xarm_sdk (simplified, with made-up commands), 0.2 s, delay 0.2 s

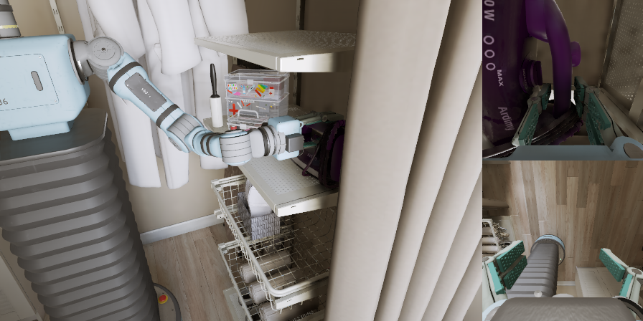R 552 -212 26, 0 0 -100, 0 -100 0, 120. L 424 664 107, -2 100 0, -4 0 100, 41. Camera 924 269 348, -84 30 -46, 36 93 -5
right.set_servo_cartesian([552.4, -211.6, 26.5, 180.0, 0.0, 0.0])
right.set_gripper_position(850)
left.set_servo_cartesian([424.1, 664.4, 106.9, 90.2, 2.3, -178.9])
left.set_gripper_position(288)

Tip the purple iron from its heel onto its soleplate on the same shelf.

right.set_servo_cartesian([553.0, -211.9, 26.1, 180.0, 0.1, 0.0])
left.set_servo_cartesian([425.8, 623.0, 107.1, 90.2, 2.3, -178.9])
left.set_gripper_position(296)
